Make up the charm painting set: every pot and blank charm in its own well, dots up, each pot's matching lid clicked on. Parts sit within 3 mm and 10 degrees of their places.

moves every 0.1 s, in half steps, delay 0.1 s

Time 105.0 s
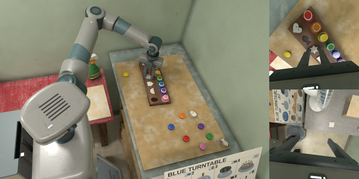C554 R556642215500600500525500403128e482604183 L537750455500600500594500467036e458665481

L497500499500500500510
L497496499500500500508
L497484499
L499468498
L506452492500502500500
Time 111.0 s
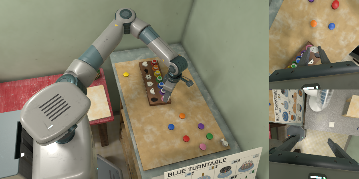C554 R555642215500600500525500403128e482604183 L556737410501600500440500420038e494656467

L430500524501576502500
L447500518501558502500
L460500514501542502500e469502515
L477502508500524500500
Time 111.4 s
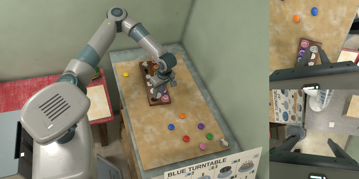C554 R555642215500600500525500403128e482604183 L546737414500600500414500448038e486658472

L487506505498512501500
L494514502
L496516501
L498514501
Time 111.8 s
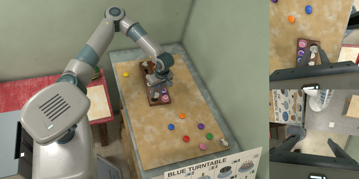C554 R556642215500600500525500403128e482604183 L545739414500600500412500453038e484659473

L497506499
hold
hold
hold
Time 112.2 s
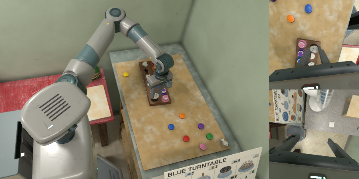C554 R556642215500600500525500403128e482604183 L545740414500600500412500453038e484660473

L498510501
L498522501502498499500
L498534501
L498536501
L497534499
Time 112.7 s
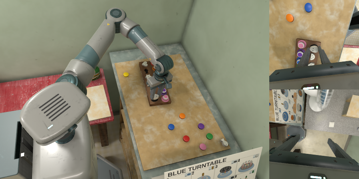C554 R556642215500600500525500403128e482604183 L545744414500600500412500452038e486662473

L498528501
L497522499
L498516501
hold
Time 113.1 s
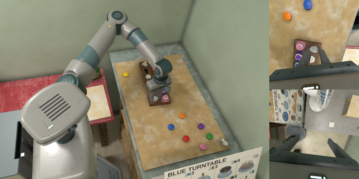C554 R556642215500600500525500403128e482604183 L545749414500600500412500452038e486664473

L498504501
hold
hold
L498500501500500500510
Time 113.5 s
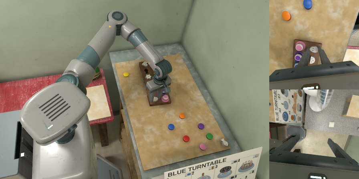C554 R555642215500600500525500403128e482604183 L545750414500600500412500452038e486664473

L498496501500500500508
L498484501
L497468499
L504446494e501470496
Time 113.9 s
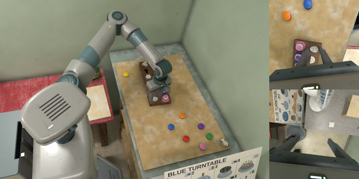C554 R556642215500600500525500403128e482604183 L545747414500600500412500452046e486664473

L518432485497500499500e513462487
L551442464496498499500
L587464439493498498500
L621486415492498496500
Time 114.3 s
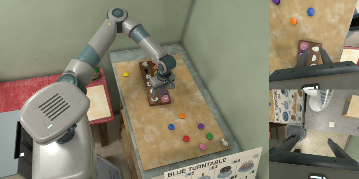C554 R555642215500600500525500403128e482604183 L554738408501600498413499451046e492658469

L645494398492498494500e629496418
L657496390489498493500e632500404
L662496386489498491500e629506395
L662496386489498491500e621512389
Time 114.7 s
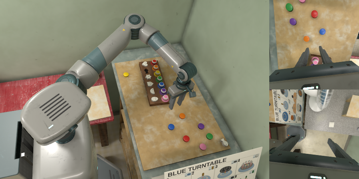C554 R556642215500600500525500403128e482604183 L577738392503600493413499450046e513658454

L662496386488498489500
L662498386489498491500
L662498386489496491500
L657498390490496491500
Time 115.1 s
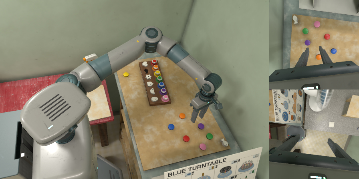C554 R556642214500600500525500403128e482604183 L608738370507599486414498449046e532662433

L649498397490496491500
L632498409490498491500
L611500424492498490500
L584512444
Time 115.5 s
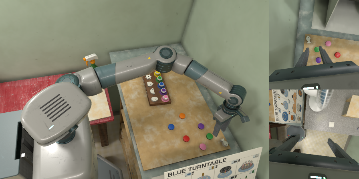C554 R556642214500600500525500403128e482604183 L629738355510598481414499448046e545668409

L559526461496498493500
L535544480
L518554492
L506546498
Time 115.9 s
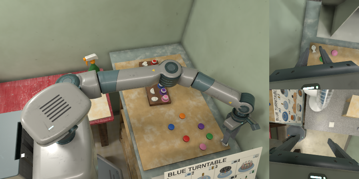C554 R556642214500600500525500403128e482604183 L636744351512597479415499448046e548674398

L500532500
L498514501
L497506503
hold
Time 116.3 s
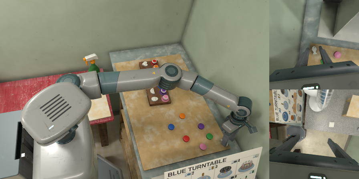C554 R556642214500600500525500403128e482604183 L636748351512597479415500448046e549676397

hold
hold
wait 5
L496508501
L496518501
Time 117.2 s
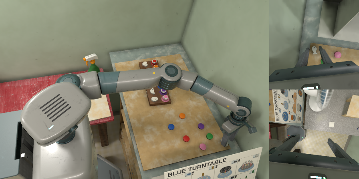C554 R556642214500600500525500403128e482604183 L636749351513597479415500448046e549676397

L496524501
L496520501
L496512501
L496504501500500500474
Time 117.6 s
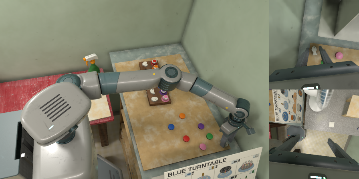C554 R556642214500600500525500403128e482604183 L636752351513597479415500448046e549678397

hold
hold
hold
hold
L496498501500500500493
L496498501500500500504
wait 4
L491486510500496500500
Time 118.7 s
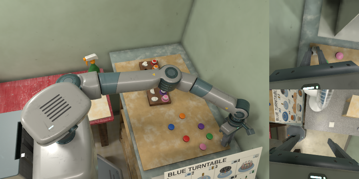C554 R556642214500600500525500403128e482604183 L636753351512597479415500448025e549679397

L484470520500488500500
L463442546499470498500
L442420571500454500500e460424613
L415420599500436500500
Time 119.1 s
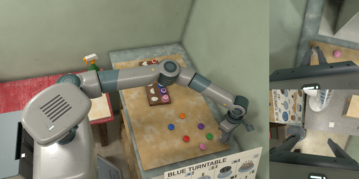C554 R556642214500600500525500403128e482604183 L632746357516597482423501436025e545672409

L398438621498422501500
L384464637498412501500
L376482646499406503500
L371494649499402503500
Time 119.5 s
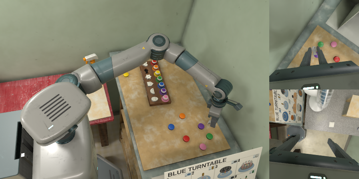C554 R555642215500600500525500403128e482604183 L614738378523597491460500408025e531659434

L370498652499400503500e396454611
L370498652501400502500
L370498652501400502500
L370498652501400502500
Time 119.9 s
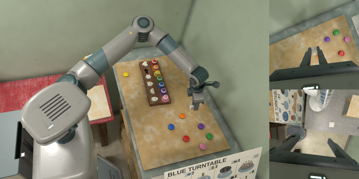C554 R556642214500600500525500403128e482604183 L593737402525597504516500401025e513652453

L371500654501400502500e390490580
L371500654501400502500e388496574
L368500653501400502500e386502568
L367498651501400502500e384510563
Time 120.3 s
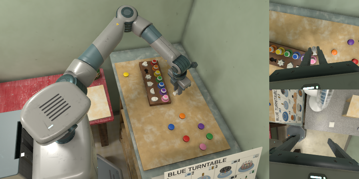C554 R556642215500600500525500403128e482604183 L572737427519597516567499426025e493651466

L367500651501398502500e384516556
L371498648501400502500
L375498642501404502500
L385500628501414502500e393550541
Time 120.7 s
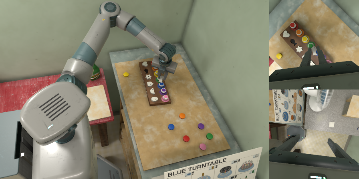C554 R555642215500600500525500403128e482604183 L551737452507597522596499474025e473655476

L401500612503426503500
L420500588503440503500
L442498566503456501500
L462496543501470502500
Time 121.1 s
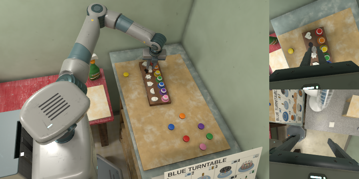C554 R555642215500600500525500403128e482604183 L536738469497597524599500513025e459661480

L478498522
L489502510
L495508504502498499500
L498508501
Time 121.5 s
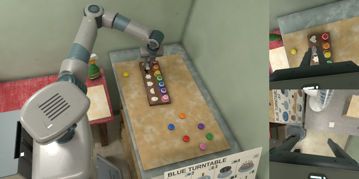C554 R556642215500600500525500403128e482604183 L534738471495597523598501518025e457662481

hold
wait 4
L499498498
L499500496
hold
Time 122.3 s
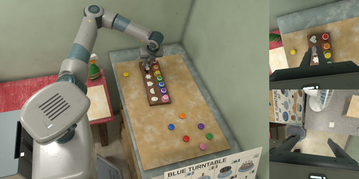C554 R556642215500600500525500403128e482604183 L534739471496597524598500518025e457663481

L499498498
hold
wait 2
L497510499
L497522499500498500500
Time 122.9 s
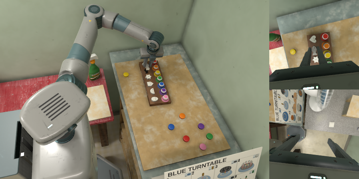C554 R556642215500600500525500403128e482604183 L534739471496597524598500518025e457663481

L497534499
L499536498
L499532498
L497528499
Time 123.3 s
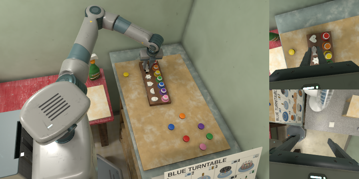C554 R556642215500600500525500403128e482604183 L534745471495597524598500519025e458665481

L497522499
L497516499
hold
hold
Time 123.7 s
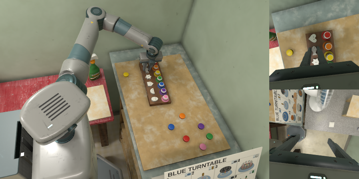C554 R556642215500600500525500403128e482604183 L534749471495597524598500519025e459666481

L500500500
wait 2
L498498501500500500510
L498498501497500499508
L498494501493500498500
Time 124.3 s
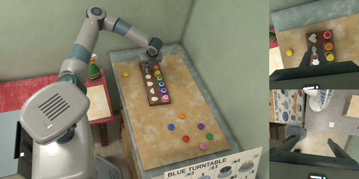C554 R556642215500600500525500403128e482604183 L534749471495597524598500519035e459666481

L499488498486500496500
L499482498475500494500
L497478499468500494500
L497480499468500494500
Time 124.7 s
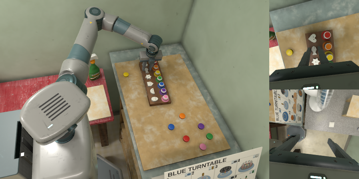C554 R556642215500600500525500403128e482604183 L535747471497599515598500519033e454667482

L497480499473500494500
L490476497
L479470494
L451472487
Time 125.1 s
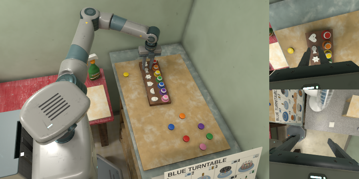C554 R556642215500600500525500403128e482604183 L534744471500600500598500519033e449668482

L422480482500500500519
L396490479
L382496475
L386498475
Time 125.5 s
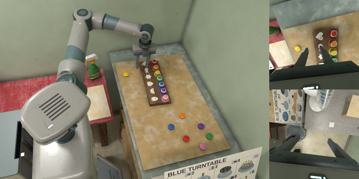C554 R556642215500600500525500403128e482604183 L521741468500600500598500519052e435673482

L399500477
L421510480
L442524486
L463542491
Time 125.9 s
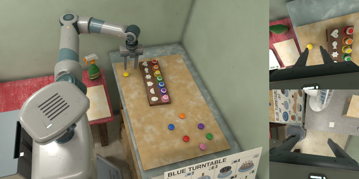C554 R555642215500600500525500403128e482604183 L505742464500600500598499519052e421680480

L482550496
L490546497
L495532498500502500500e497508497
L497516499e499508498
